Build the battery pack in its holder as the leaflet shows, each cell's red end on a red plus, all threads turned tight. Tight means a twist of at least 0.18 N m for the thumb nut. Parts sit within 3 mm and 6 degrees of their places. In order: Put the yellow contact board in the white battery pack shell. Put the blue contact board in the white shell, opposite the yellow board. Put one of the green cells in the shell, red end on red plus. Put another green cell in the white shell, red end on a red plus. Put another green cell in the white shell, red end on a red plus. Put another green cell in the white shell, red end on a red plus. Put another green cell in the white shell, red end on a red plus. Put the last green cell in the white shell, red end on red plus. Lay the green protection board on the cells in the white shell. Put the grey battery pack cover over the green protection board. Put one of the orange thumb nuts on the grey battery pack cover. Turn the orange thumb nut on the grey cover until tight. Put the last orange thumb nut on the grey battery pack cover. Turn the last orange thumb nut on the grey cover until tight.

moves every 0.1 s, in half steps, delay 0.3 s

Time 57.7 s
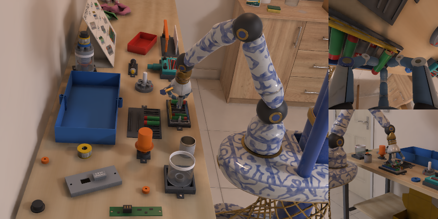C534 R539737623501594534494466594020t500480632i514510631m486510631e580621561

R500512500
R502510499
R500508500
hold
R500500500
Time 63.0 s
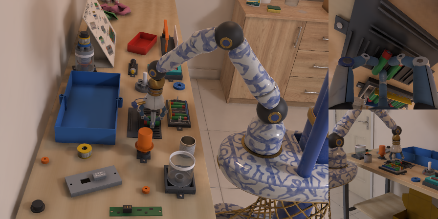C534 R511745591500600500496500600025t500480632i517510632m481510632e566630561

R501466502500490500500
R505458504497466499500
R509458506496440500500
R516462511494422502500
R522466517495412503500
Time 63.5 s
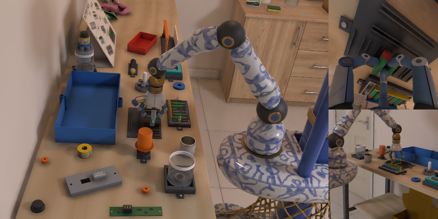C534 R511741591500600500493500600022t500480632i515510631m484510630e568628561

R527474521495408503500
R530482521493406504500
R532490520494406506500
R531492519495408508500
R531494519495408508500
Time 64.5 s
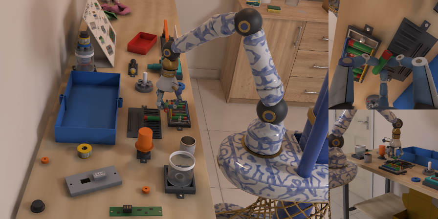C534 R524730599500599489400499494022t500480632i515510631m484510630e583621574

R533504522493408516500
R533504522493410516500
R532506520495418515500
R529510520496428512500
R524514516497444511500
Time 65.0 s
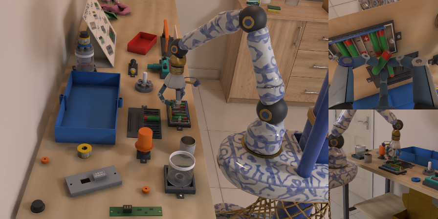C534 R533731604500599483440487421022t500480632i515510631m485510630e589620580

R516516511498460508500
R508514505499474506500
R504510502499486503500
R500506500500494500500
R500504500t500503499i498497499m500498501
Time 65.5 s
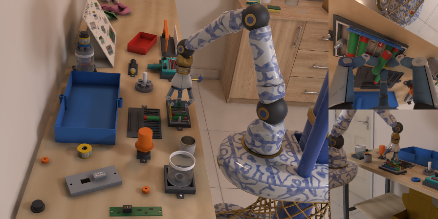C534 R540734608500598479496479402022t500480632i515510631m485510630e592621586

hold
hold
Rt500504498i497497498m502498499
hold
R500500500501500502500
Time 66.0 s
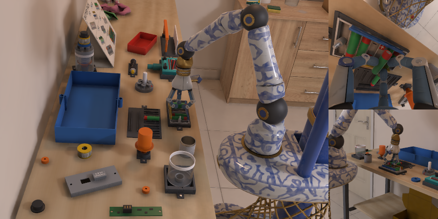C534 R540735608501598479503479402021t500480632i515510631m484510631e591622587

R500502500500502507500
R501506502500502512500i499496499
R502510503
R501510502
R500512500500502500500
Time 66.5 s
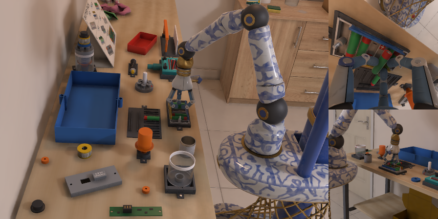C534 R540736608499598479503479402020t500480632i514510631m485510631e592622587

R500512500
R500512500
R500510500
hold
hold
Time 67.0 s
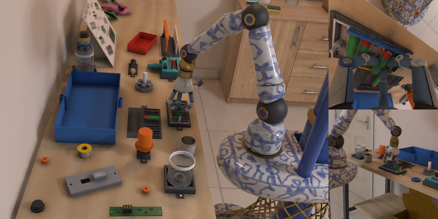C534 R540739609495598479503480402020t500480633i514509631m485510631e592622588

R500500500
hold
Rt500503498i500497499m500498499
R500498500t500501500i500499500m500499500
R500496500t500499500i501500500m499500500
R500492500t500498500i501501500m499501500
R500490500t500497500i503502500m498502500
R500488500t500497500i505503501m496502501
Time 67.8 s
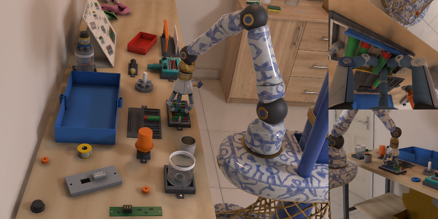C534 R540740609495598479503480402020t500480633i514509631m485510631e591622589

R500484500i505502501m496501501
R493476497502500499500
R483472492504500500500m498500501
R460476482507498500500
R440482472511498498500i501500500
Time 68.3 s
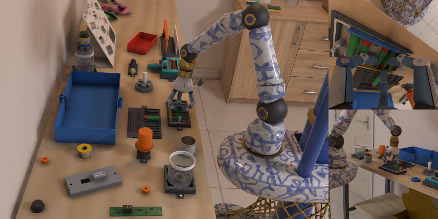C534 R540737609495598480503480402028t500476633i518512632m482511632e593621587

R420490463514498496500
R410498458518498495500
R414510462518500498500
R428520468513500499500
R453526478509500499500
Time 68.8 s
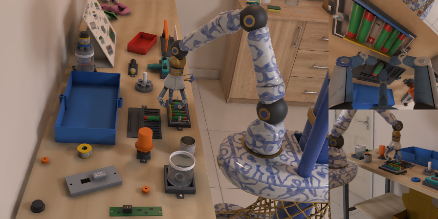C534 R528732604497599488503488401031t500476633i520512632m480511633e588621583

R474530488507500500500
R490524495
R497516499
R500508500
R501504502
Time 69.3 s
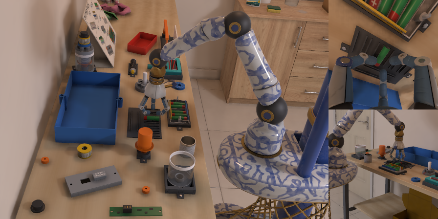C534 R512737597500600499504499400031t500476633i520512632m480511633e575627580

hold
hold
hold
R502508499502498499500
R503516501
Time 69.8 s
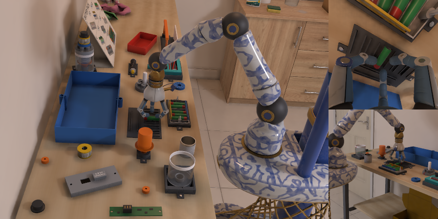C534 R511740597499600500504500400031t500476633i520512632m480511633e574628580

R503520501
R503520501
R502516499
R500510500
hold
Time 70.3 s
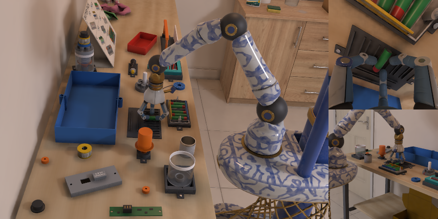C534 R512743597500600500505500400031t500476633i520512632m480511633e573629581

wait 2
Rt500505500i496497500m504497500
hold
Rt500505500m501500500
Rt500500499i498499499m502498498
Rt500502498i496497497m505497497
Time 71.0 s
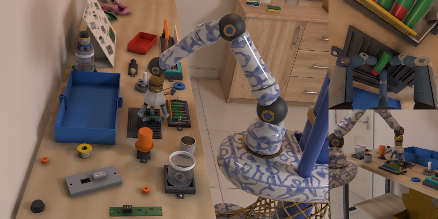C534 R512745597500600500505500400030t500477633i520512632m480511633e572630581

Rm505496497
Ri496497498
R500496500t500503499i497497498m504497498
R500486500
R500470500m503497498
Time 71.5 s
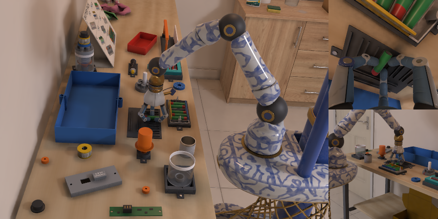C534 R512745597500600501505501400022t500480632i516510632m484510632e572630581

R509452506497500499500
R528438518
R555442534493500500500
R581460550490500499500
R592482560490500499500
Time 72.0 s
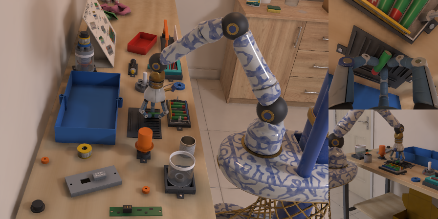C534 R512739597500600500505500400020t500480632i514510631m487510631e575627580

R588500558492500498500
R571510545494500499500
R551518532494500499500
R531518519
R514518510
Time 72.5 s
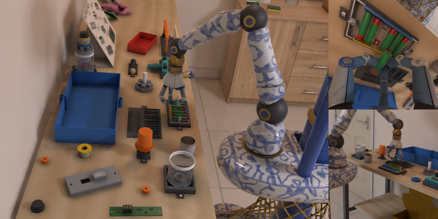C534 R532731609500600493504493400020t500480632i514510631m487510631e590621582

R505512504
R501508502
hold
hold
hold
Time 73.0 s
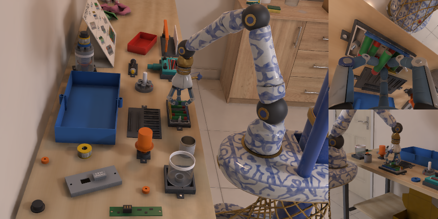C534 R540735614500599490505490401020t500480632i514510631m487510631e592621585

R502502499
R502506499499502503500
R503510501499504506500
R504510502500502504500
R501508502
R500508500
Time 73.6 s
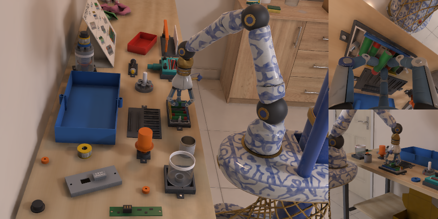C534 R540736614499599490504490401020t500480632i514510631m487510631e592621585

R500510500
R500510500
R499510498
R500508500
hold
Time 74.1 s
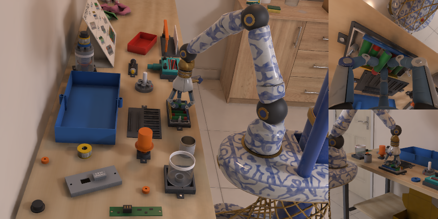C534 R541739614497599490503490401020t500480632i514510631m487510631e591622587

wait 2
R500498500t500502499i499498499m501498499
R500496500t500501500i500499500m500499500
R500492500t500499500i501500500m499500500
R499490498t500498500i501501500m498501500
R499488498t500496500i503502500m495503500
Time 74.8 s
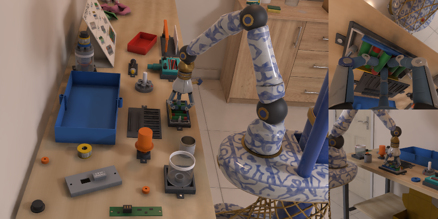C534 R541740614497599490503490401020t500480632i514510631m487510631e591622587

R500482500t500495500i506503501m492504501
R500470500502500499500t500496500i506502501m493503501
R498460497504500500500i505502501m495501501
R492458491511500498500
R487462487514500496500
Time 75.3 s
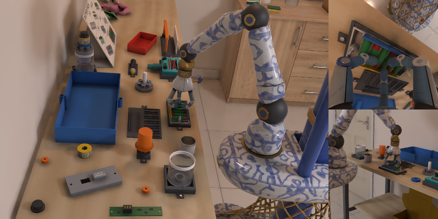C534 R541737614498599490503490401027t500477633i517511632m483512631e592621586

R483476485511500495500i501500500m499500500
R485490488506500498500
R491498494
hold
R499500498
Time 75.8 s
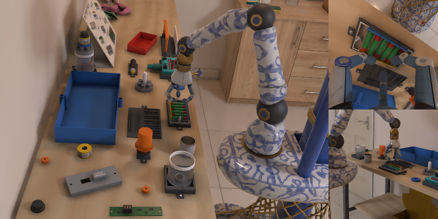C534 R538728612500600499503499400035t500474633i522513633m478513632e594618579

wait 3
Rt500498502i502501502m498501502
Rt500486510i512507510m488507510
Rt500470515i530517516m470517516
Rt500452512i540523513m460523513
Ri536521504m464521504
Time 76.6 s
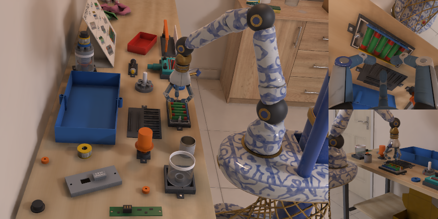C534 R537728611500600500503500400036t500474633i523513633m477513633e594618578

Rt500475499i522513498m477513498
Rt500489498
Ri504502499m496502499
hold
R500490500502500499500t500510500i495497500m505497500
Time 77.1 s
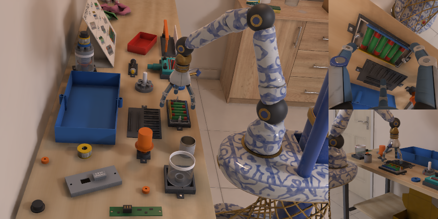C534 R537728611500600500503500400138t500424648i567539648m433539648e594618578

R500474500t500513500i490494500m510494500
R495456492i490494500m510494500
R487442475500496500500t500507499i491495499m509495499
R471438447500492500500t500505499i491495499m509495499
R457450416500490500500t500505500i491495500m510494500
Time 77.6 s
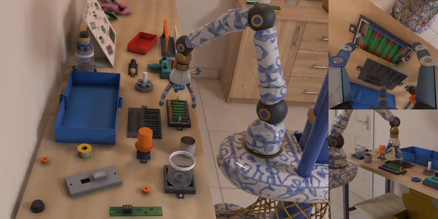C534 R537725611500600501503501400134t500427647i565538647m434538647e595617577

R452464393499490498500t500505500i490494500m511494500
R457476383497490499500t500507500i489494500m511494500
R463482377498488501500t500508500i490494500m511494500
R472488376498486501500t500508500i490494500m511494500
R479492374498486501500t500508500i490494500m510494500
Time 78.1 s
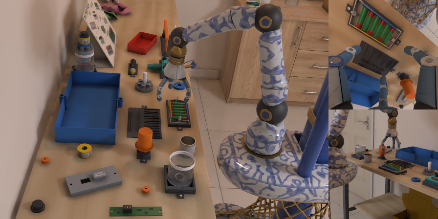C534 R528712595500600501510501400105t500436647i551530647m449529647e597615569

R487494374498486501500t500508500i490494500m510494500
R487496374499484506500t500508500i490494500m510494500
R479498376498484511500t500510500i490494500m509494500
R472500376495484518500t500512500i495497500m504497500
R469502380492484521500t500512500i495497500m504498500
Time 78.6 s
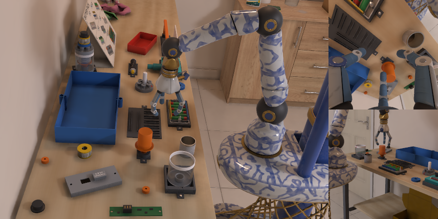C534 R521709562499600501521501402073t500449647i536521647m465521647e596615563

R469502380489484528500t500512500
R468504381485484533500t500503499i494496498m506497498
R468508381486484530500t500502500i499500500m501500500
R468514381487484520500t500502500i498499500m501499500
R465518380494486506500t500509498i493496498m507496498e428530479
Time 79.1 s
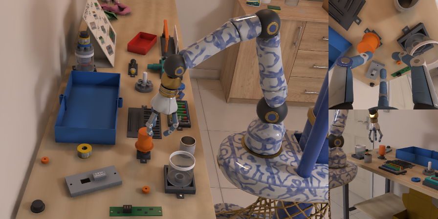C534 R513709529483598496535503407048t500465647i527515647m473515647e593615557

R462522380502486489500t500501500i501501500m499501500
R461532382510486475500t500500501m498501501
R462546384515486467500t500498501
R469558402519490469500
R477570422516492476500
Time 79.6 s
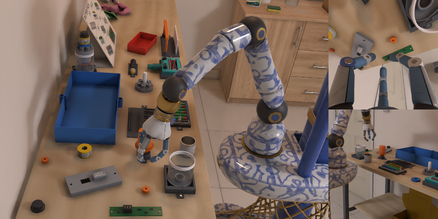C534 R503713497474596487548501412035t500472645i521512645m479512645e578622551

R484568449509494485500
R490558476504494495500
R495542492
R499526498
R500514500500500500500
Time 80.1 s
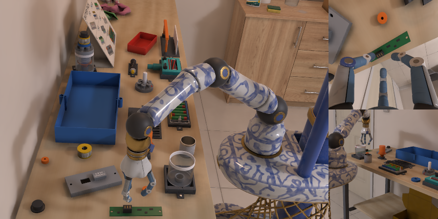C534 R496728473500600500556500417043t500470646i525515646m475515647e553650529

R501506502
R500502500
hold
hold
hold
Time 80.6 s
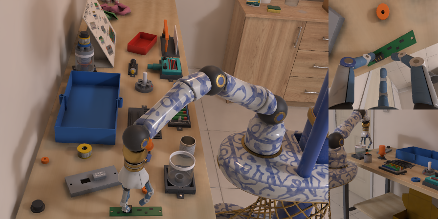C534 R496736472501600501557500418043t500470646i525515646m475515647e551654527

R494504502498500501500t500501500m501500500
R489512502t500504499i495497499m506497498
R487520501t500502500i499499500m502499500
R489524502t500502499i498498499m503498499
R494524502t500508498i491495497m509494497
R498520501t500501500i499500500m501499500
R500512500t500505499i493496498m507496498
